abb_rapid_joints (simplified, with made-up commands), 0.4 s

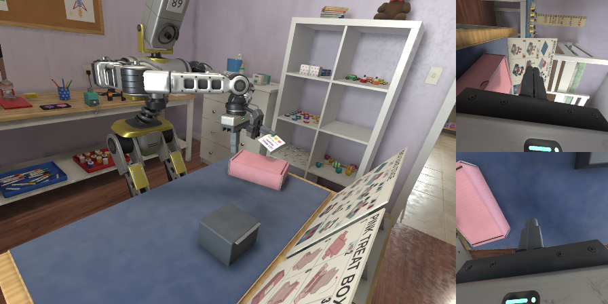R joints 95 12 -91 63 -89 89 40, 559 -54 181, 8 2 -100, 17 -98 0, 0. L joints 63 61 -92 122 -24 -66 3, 536 238 165, 99 4 -13, 13 -17 98, 0. Torso joints 343. Base. Camera 993 -642 494, -56 72 -41, 75 65 11
T_ROB_R: MoveAbsJ [95.1,12.5,-90.5,62.8,-88.7,89.0,40.3], v10, fine, tool0;
T_ROB_R: g_MoveTo 0.0;
T_ROB_L: MoveAbsJ [63.0,60.8,-92.2,121.8,-23.7,-65.6,2.7], v10, fine, tool0;
T_ROB_L: g_MoveTo 0.0;
Set_torso [343.2];
Set_base [0.0,0.0,0.0];

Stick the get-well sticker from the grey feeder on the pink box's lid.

T_ROB_R: MoveAbsJ [95.1,12.8,-90.5,63.1,-88.7,88.9,40.3], v200, fine, tool0;
T_ROB_L: MoveAbsJ [63.0,60.5,-92.1,121.6,-23.5,-65.8,2.5], v200, fine, tool0;
T_ROB_L: g_MoveTo 0.5;
Set_base [-6.8,-0.6,7.4];
